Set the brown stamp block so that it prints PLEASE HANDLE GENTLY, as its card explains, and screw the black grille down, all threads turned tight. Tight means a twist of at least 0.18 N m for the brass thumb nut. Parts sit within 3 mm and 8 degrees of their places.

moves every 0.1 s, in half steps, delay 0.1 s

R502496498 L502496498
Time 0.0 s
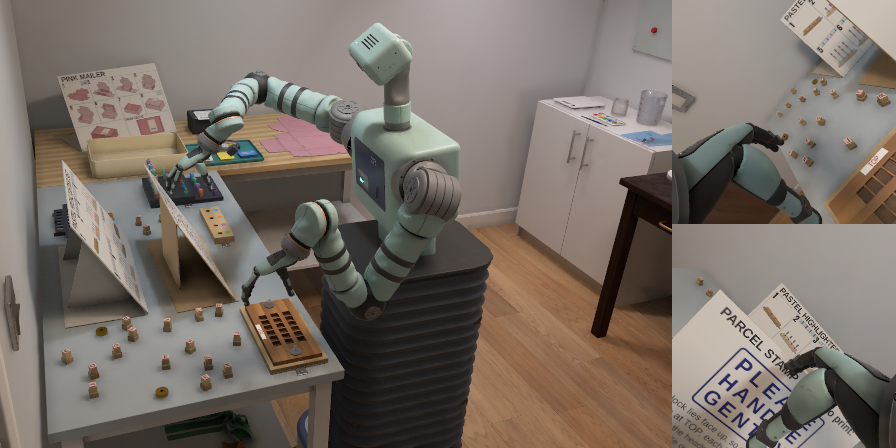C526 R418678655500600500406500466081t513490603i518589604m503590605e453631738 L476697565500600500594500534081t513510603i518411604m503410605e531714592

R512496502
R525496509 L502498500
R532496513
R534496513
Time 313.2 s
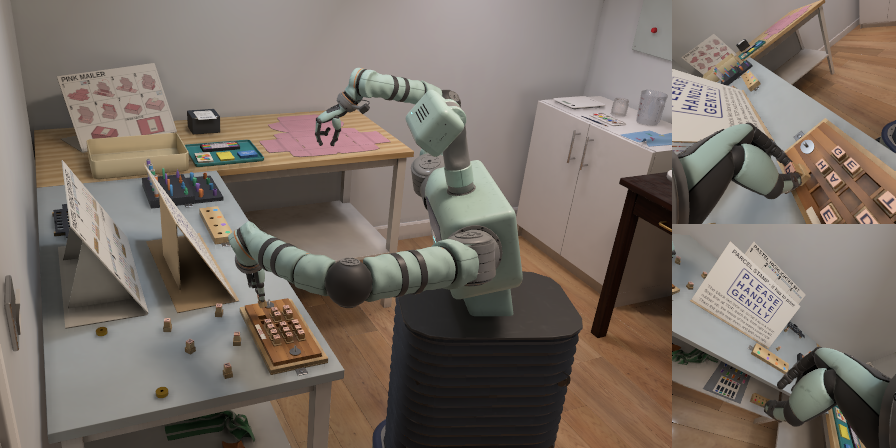C526 R504666725500600500400500495010t513523604i513555605m505536562e593642755 L468720601524597492536484408004t513473604i513450605m506463556e518667533

hold
hold
hold
L504514498498500500500t502494499
L504532498496500498500
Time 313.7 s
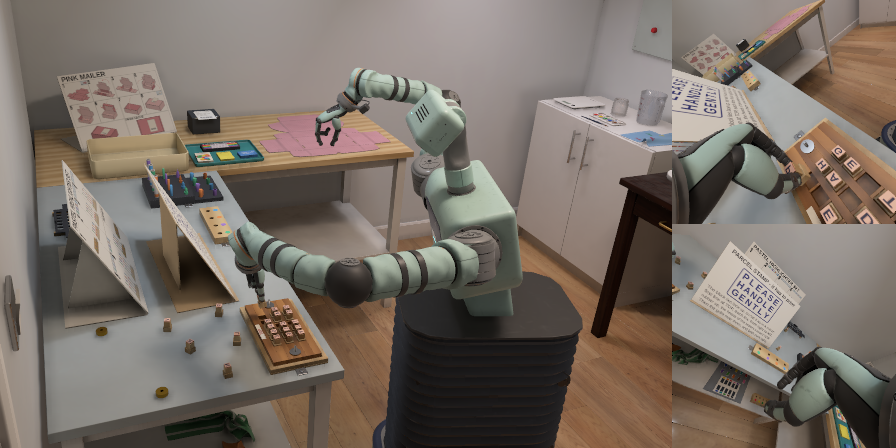C526 R504666725500600500400500495010t513523604i513555605m505536562e593642755 L468721601524597492536484408004t513473604i513450605m506463556e518667533

L502532498496500498500
L502524498
L502514498
L502506498500500502500
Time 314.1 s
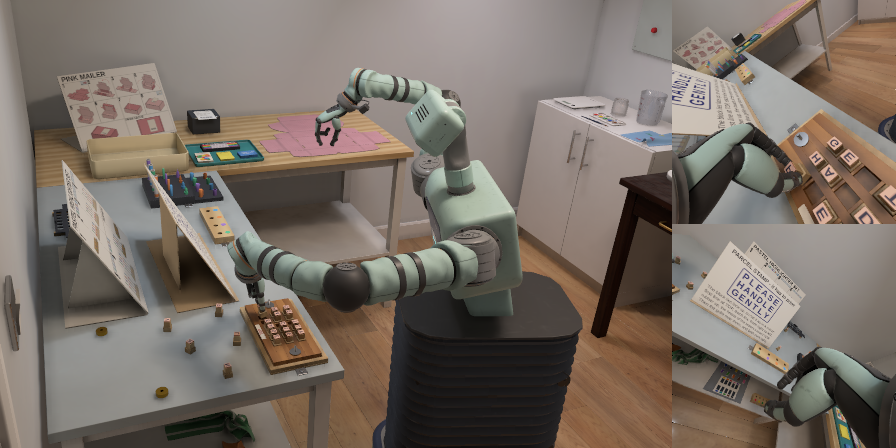C526 R504666725500600500400500495010t513523604i513555605m505536562e593642755 L468728601525596490536481409004t514473605i513450605m506463556e517671534

L498500500
L494498502502500502500
L498498500505500510500
L506500496507500520500
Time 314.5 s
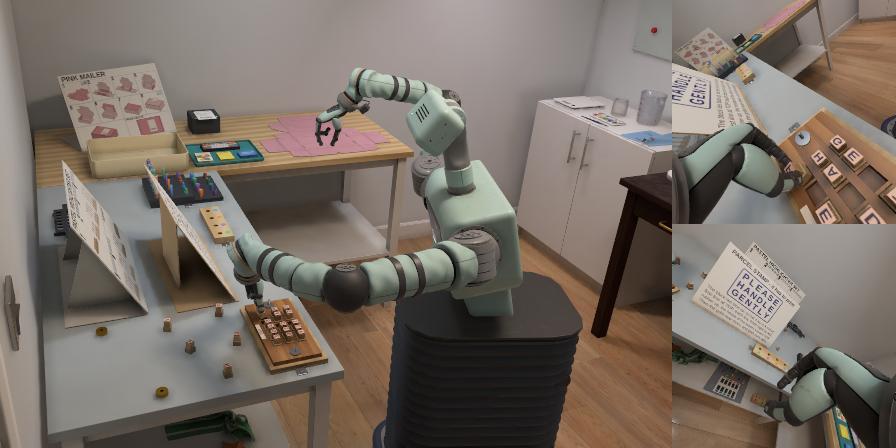C526 R504666725500600500400500495010t513523604i513555605m505536562e593642755 L467728601523597491536483408004t514473605i513450605m506463556e517672535

L512500495509500522500
L512500495511500523500
L512502495511500521500
L512504495509500518500t499494498e517504475
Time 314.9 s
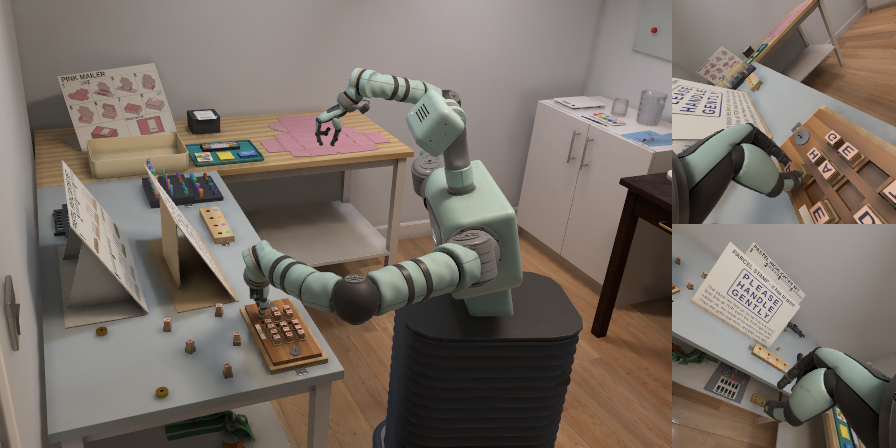C526 R504666725500600500400500495010t513523604i513555605m505536562e593642755 L468729601506600497538495408004t514473605i513450605m506463556e521673528

L508506496
L506504498
hold
hold
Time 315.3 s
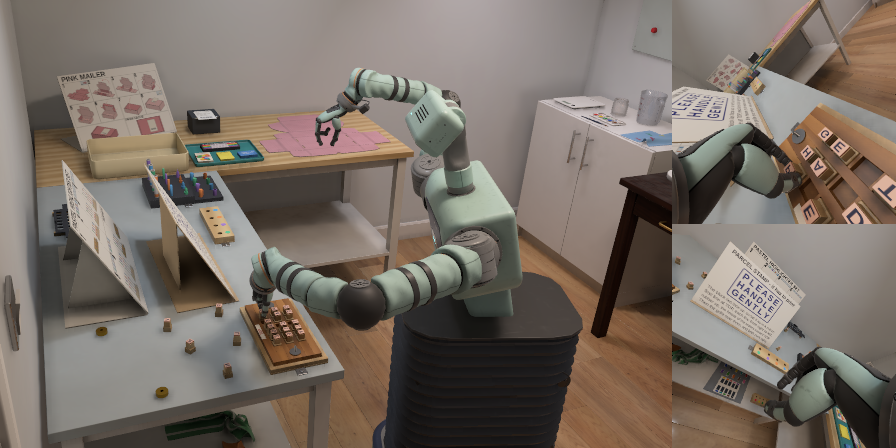C526 R504666725500600500400500495010t513523604i513555605m505536562e593642755 L469731600500600500538500408004t513473604i513450605m506463556e524673524

L502498498
hold
hold
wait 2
L502500498
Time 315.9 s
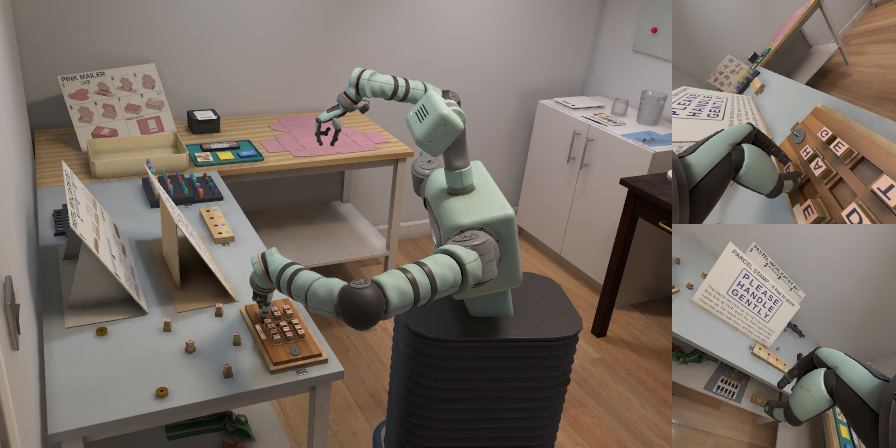C526 R504666725500600500400500495010t513523604i513555605m505536562e593642755 L469731600500600500538500408004t513473604i513450605m506463556e524674524

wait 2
Lt500496499i500504499
Lt500499500i500501500
Lt500501500i500499500
Lt500501500i500499500
Lt500502500i500498500
Lt500503500i500498500
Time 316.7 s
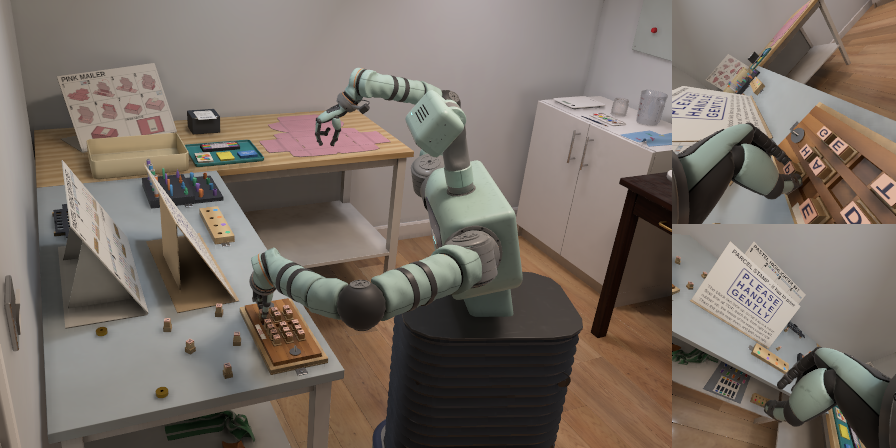C526 R504666725500600500400500495010t513523604i513555605m505536562e593642755 L469731600500600500538500408006t513474605i513449605m506463556e524674524

Li500498500
Lt500501500i500498500m500500502
Li500498500m500501504
hold
L502492498m500501503
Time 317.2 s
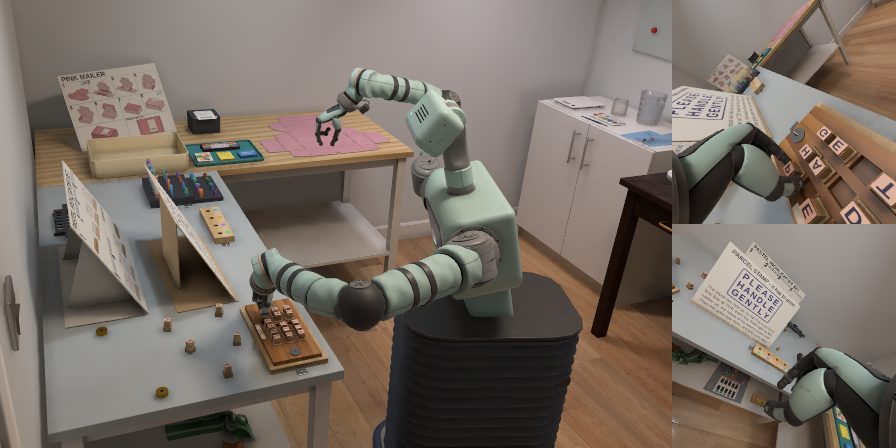C526 R504666725500600500400500495010t513523604i513555605m505536562e593642755 L469731600500600500538500408009t513476605i513446605m506463558e524674524

L500470498
L492450494500496502500m499500502
L463452472500484502500
L433468448500470500500
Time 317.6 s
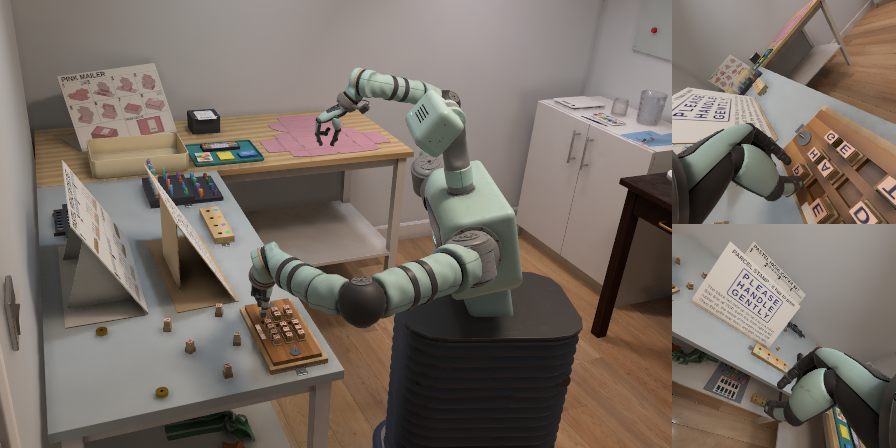C526 R504666725500600500400500495010t513523604i513555605m505536562e593642755 L468726600500600500540500408009t513476605i513445605m506464561e524671523

L411482433500460500500m500500501
L404494425500458500500
L404498427500458500500
L408498429500458502500
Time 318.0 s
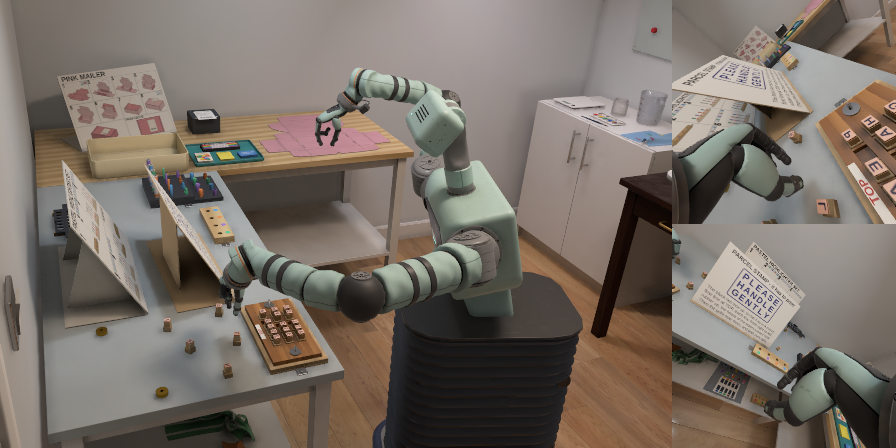C526 R504666725500600500400500495010t513523604i513555605m505536562e593642755 L450722586501600500562500422009t513476605i513445605m505464562e523670525

L421508438498464504500e476508537
L436522451498470502500e478514539
L463536472498482502500e482524529
L489550489e491530516
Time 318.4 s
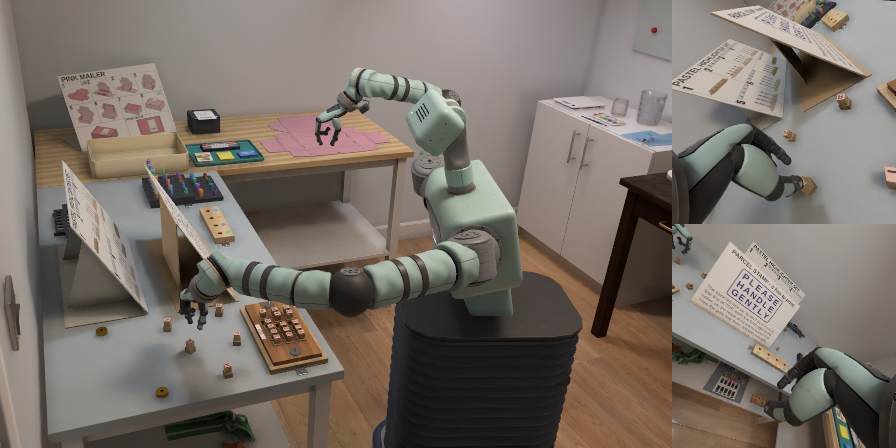C526 R504666725500600500400500495010t513523604i513555605m505536562e593641755 L432724573501600501581500441009t513476605i513445605m505464562e518672532

L498544496
L502530498
L504514500
hold
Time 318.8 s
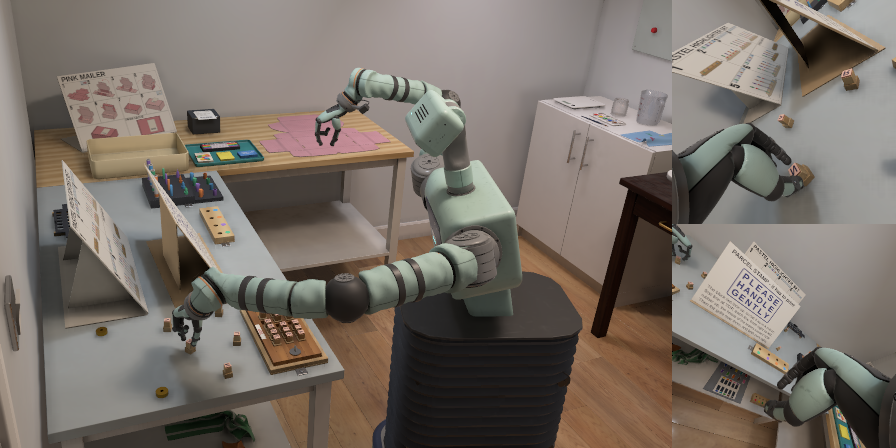C526 R504666725500600500400500495010t513523604i513555605m505536562e593642755 L430734572500600500582499443009t513476605i513445605m505464562e517677534

hold
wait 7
L504496500
hold
hold
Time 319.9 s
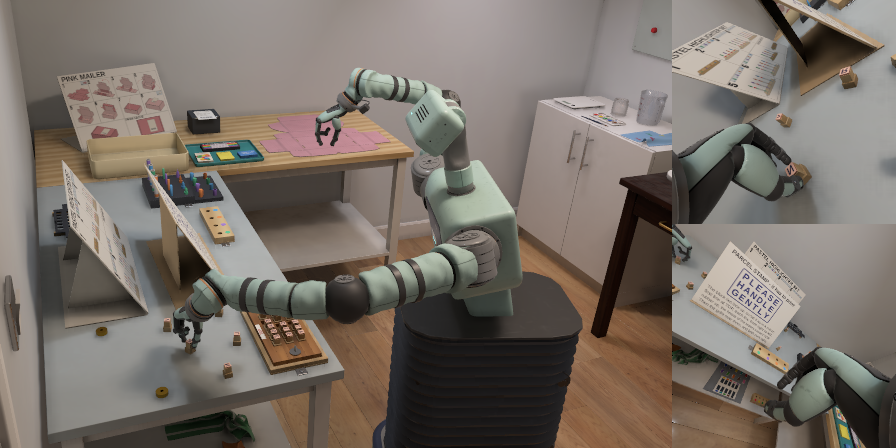C526 R504666725500600500400500495010t513523604i513555605m505536562e593642755 L431734572500600500582500443009t513476605i513445605m505464562e517677534

L504498500t500497500i500503500
L506498500502498502500t500495500i500505500
Li500505500
L504496498t499495500i500506500
Lt500498499i500503499
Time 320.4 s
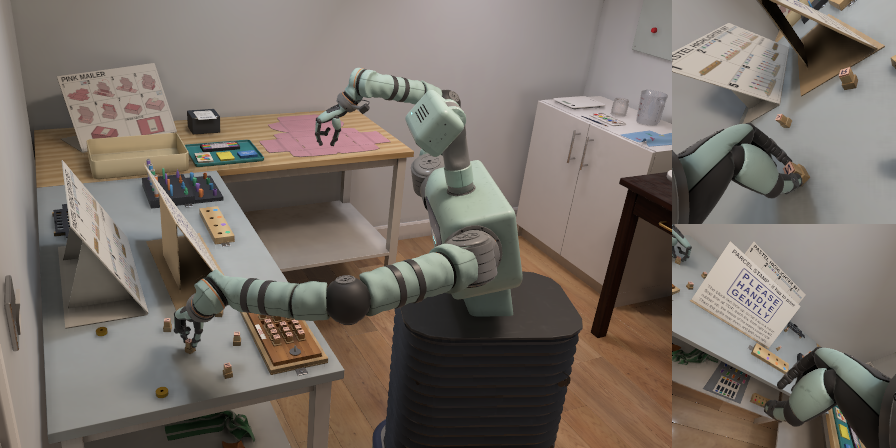C526 R504666725500600500400500495010t513523604i513555605m505536562e593642755 L431734572499600500583501444004t513473605i513448606m505464562e518677533

Lt500494498i501506498m500500498
Lt501494498m500500497
Lt501493498i501506498
Lm500500497
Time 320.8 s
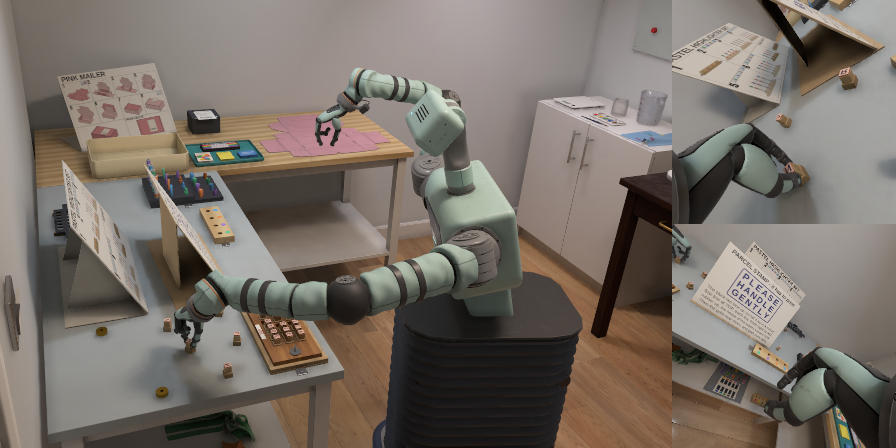C526 R504666725500600500400500495010t513523604i513555605m505536562e593642755 L431734572499600500583501444003t513472604i513450606m505464561e518677533

L504492500
L504468500
L506442500500498500500m500500498
L528430509502486504500
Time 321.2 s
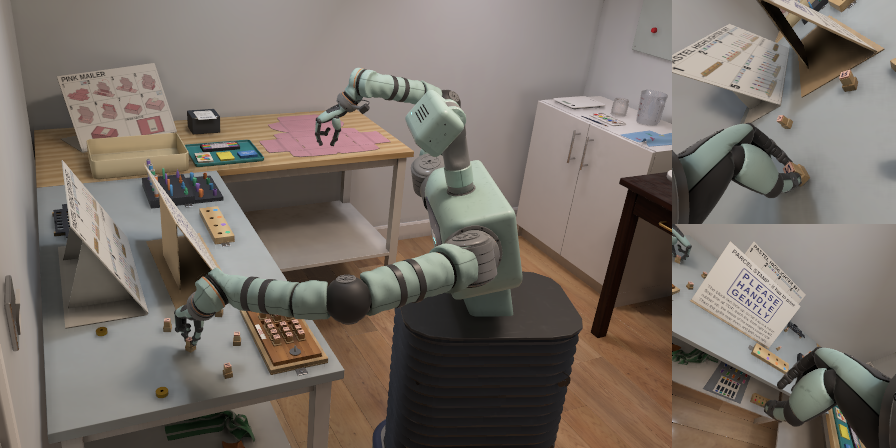C526 R504666725500600500400500495010t513523604i513555605m505536562e593642755 L431731572499600500583501444003t513472604i513450605m505464558e518676532

L553430519504472508500
L581456528505458510500
L600486535507450510500
L608498542511444511500e530490468
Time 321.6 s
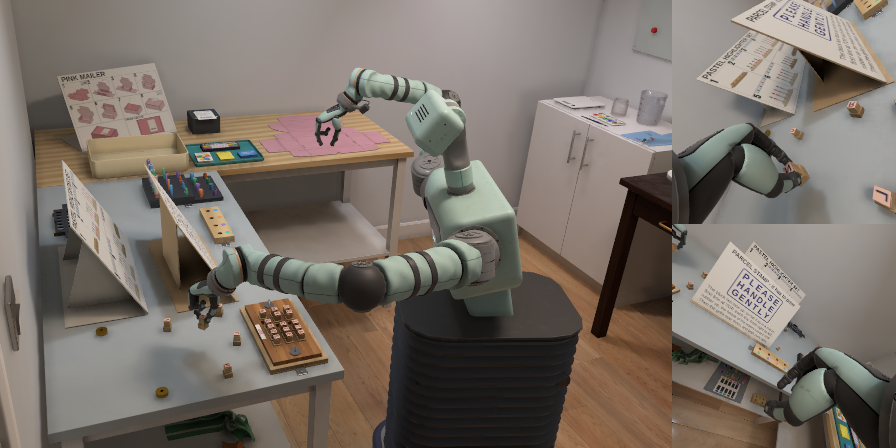C526 R504666725500600500400500495010t513523604i513555605m505536562e593642755 L441719576493600501592507462003t513472604i513450605m505464556e525662524

L612500546515440513500e515512481
L606498542515442513500e500508498
L596496539515448511500
L582498532514456509500
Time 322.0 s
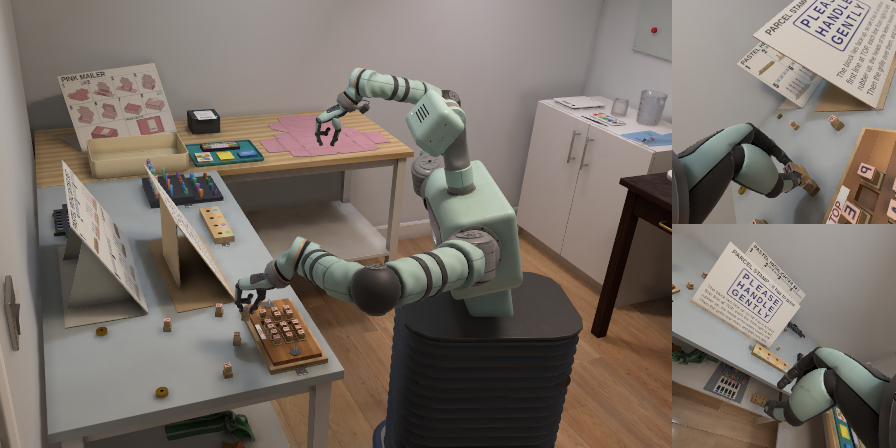C526 R504666725500600500400500495010t513523604i513555605m505536562e593642755 L464719585482598506598518505003t513472604i513450605m505464556e529661519

L569500526512464507500
L553504521508472504500
L537508516506480502500
L524508509502488500500
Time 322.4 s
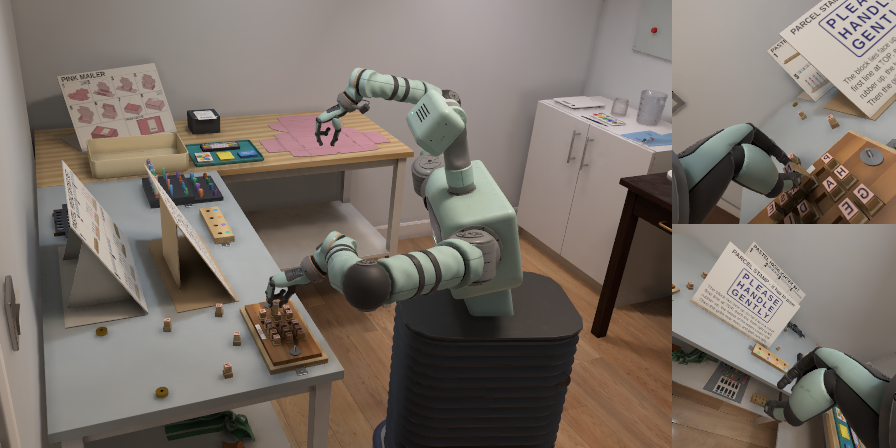C526 R504666725500600500400500495010t513523604i513555605m505536562e593642755 L479719591473596510591522534003t513472604i513450605m505464556e524663524

L510502503500496500500
hold
L502498498
hold
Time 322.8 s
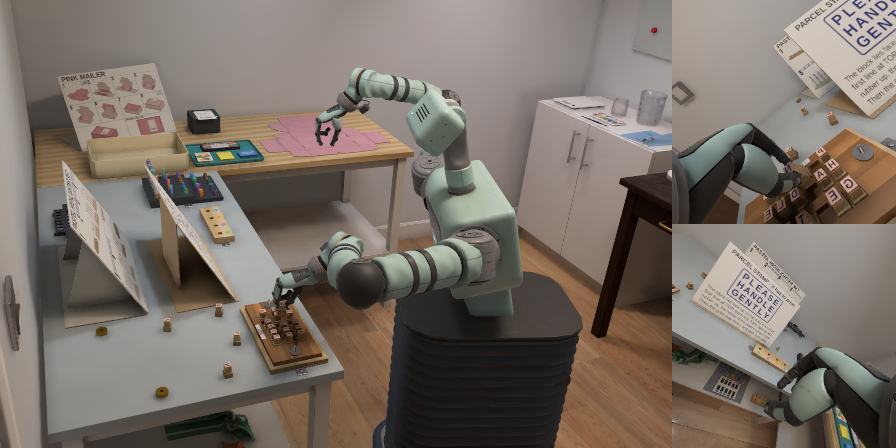C526 R504666725500600500400500495010t513523604i513555605m505536562e593642755 L482720593472596509589522539003t513472604i513450605m505464556e523663526

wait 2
L504516498502500502500
L506534498506498502500
L506532498
L504522498
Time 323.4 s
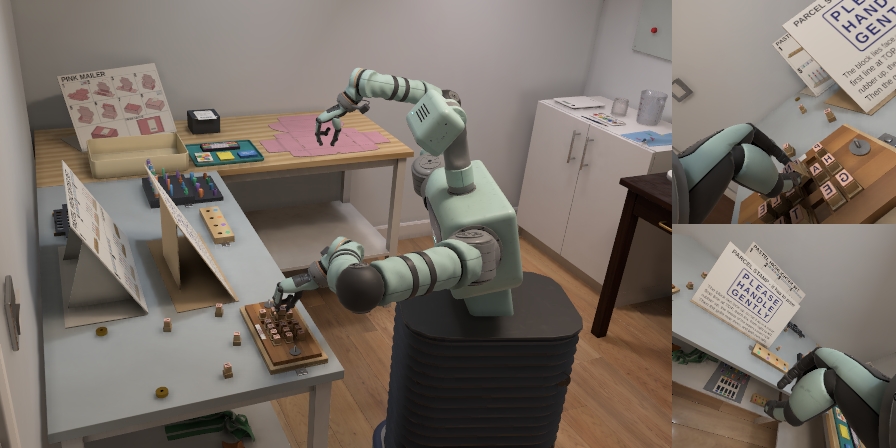C526 R504666725500600500400500495010t513523604i513555605m505536562e593642755 L482724593472595511589522540003t513472604i513450605m505464556e522667526

L502514498
L502506498
L508502496
L510498495e500492502
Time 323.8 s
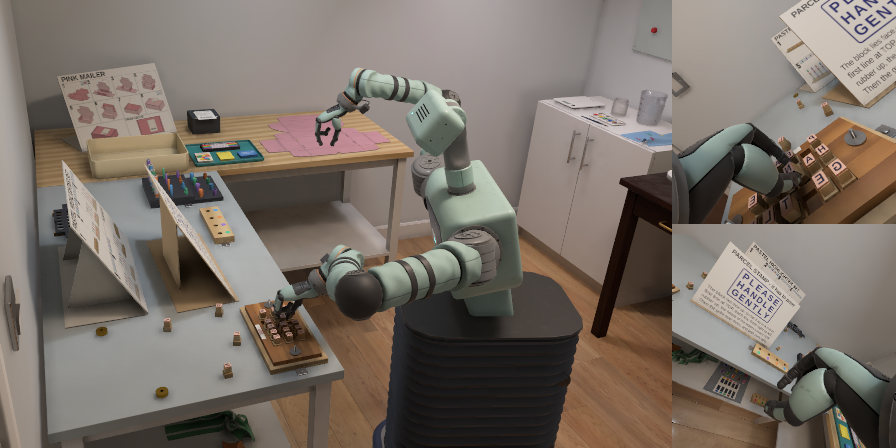C526 R504666725500600500400500495010t513523604i513555605m505536562e593642755 L482728593472595511589522540003t513472604i513450605m505464556e522670526

L504498496496500492500e498486504
L498498500491500482500
L494500504489500475500
L494502506491500476500
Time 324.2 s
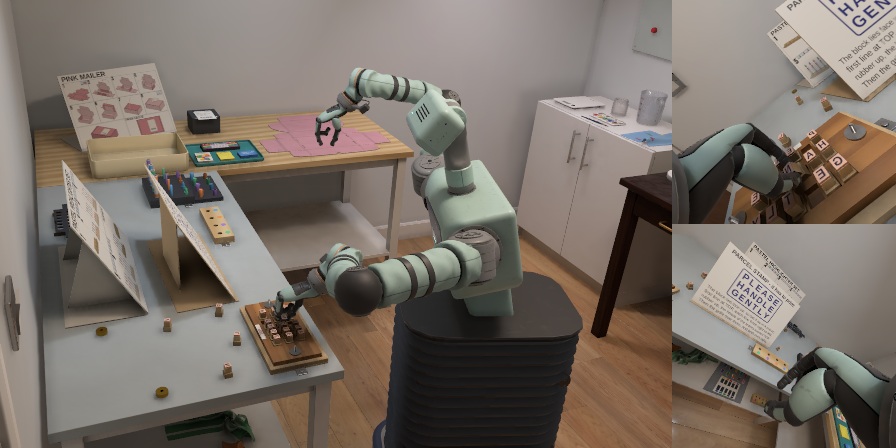C526 R504666725500600500400500495010t513523604i513555605m505536562e593642755 L483729592478597508590517540003t513472604i513450605m505464556e522667527

L494502504491500478500
L494504504493502482500
L496504502497500490500
L500502500
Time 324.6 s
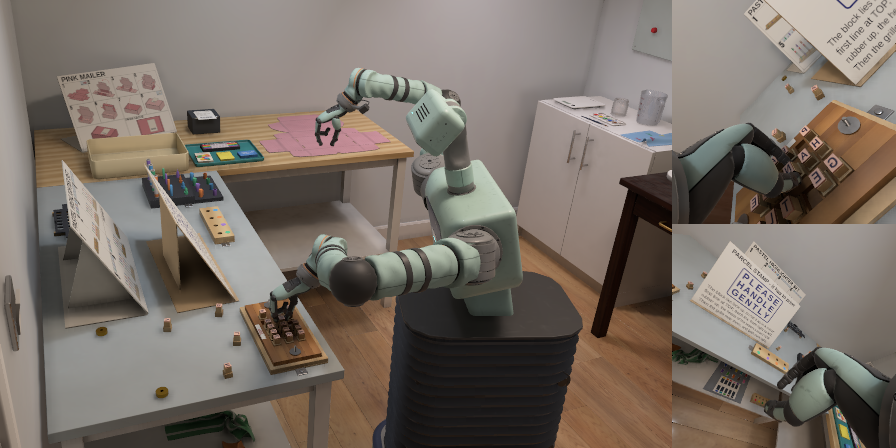C526 R504666725500600500400500495010t513523604i513555605m505536562e593642755 L481730593494600502592504538003t513472604i513449605m505464556e519665531

L500500500
hold
hold
hold
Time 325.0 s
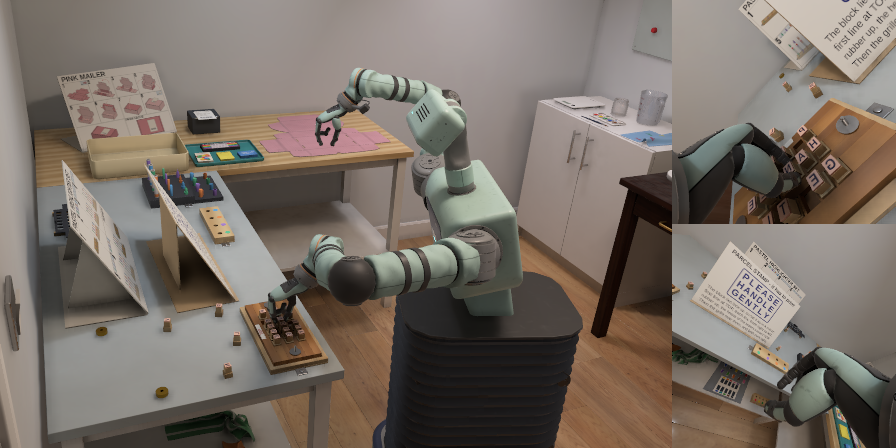C526 R504666725500600500400500495010t513523604i513555605m505536562e593642755 L481731593496600501592503539003t513472604i513449605m505464556e519665532

hold
Lt501496499i501505499
Lt500499500i500502500
Lt500501500i500499500
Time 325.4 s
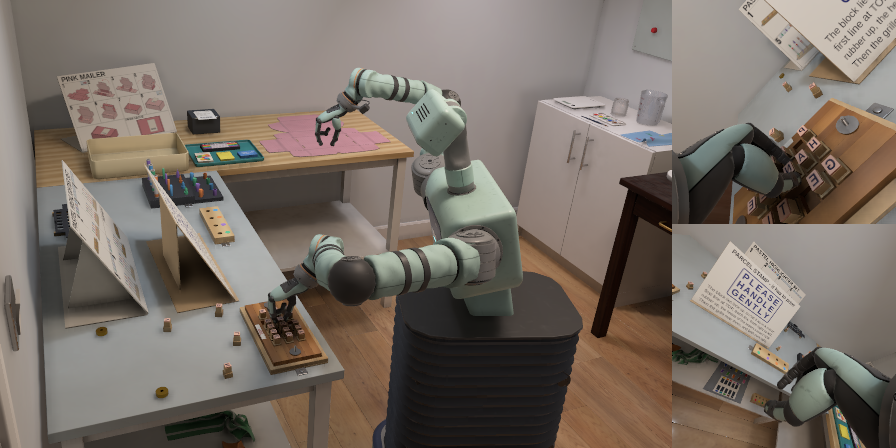C526 R504666725500600500400500495010t513523604i513555605m505536562e593642755 L481731593496600501592503539003t513472604i513449606m505464556e519665532

Lt500501500i500499500
Lt500502500i500498500
Lt500502500i500497500
Lt500503500
Lt500502500m500500502
hold
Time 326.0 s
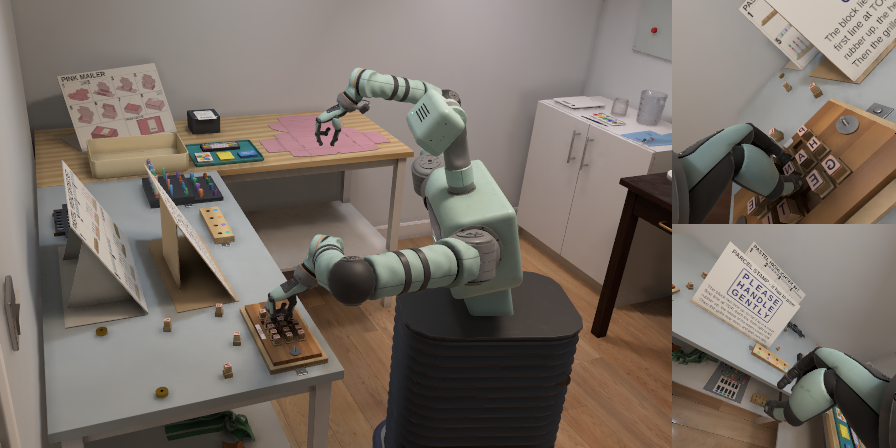C526 R504666725500600500400500495010t513523604i513555605m505536562e593642755 L481731593496600501592503539009t513476605i513446606m505464556e519665532

hold
L502492498m500500502
L498468496500502500500
L486446491500506500500m500500502
